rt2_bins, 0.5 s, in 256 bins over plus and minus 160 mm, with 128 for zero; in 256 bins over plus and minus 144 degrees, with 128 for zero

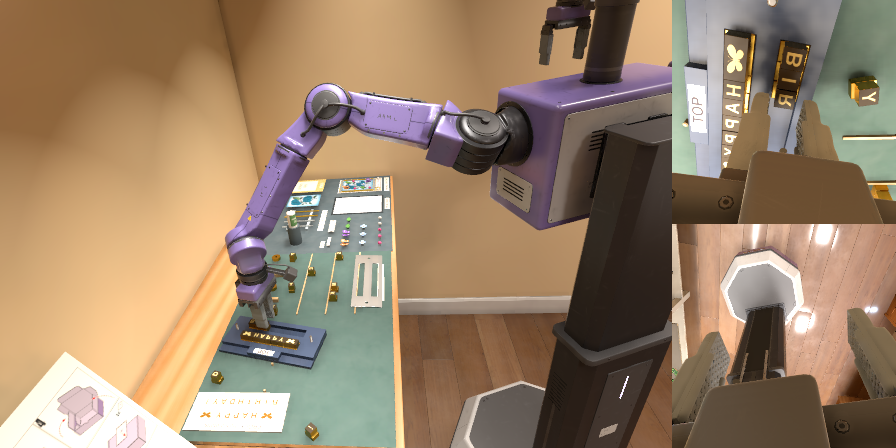R 376 -195 498, 0 0 -100, 0 -100 0, 94. L 180 716 62, 0 0 -100, 83 -55 0, 24. Base. Camera -594 673 729, 85 -18 -50, -26 -96 -11

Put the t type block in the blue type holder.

0 128 128 128 128 128 128 0 182 99 131 128 128 135 179 128 128 128
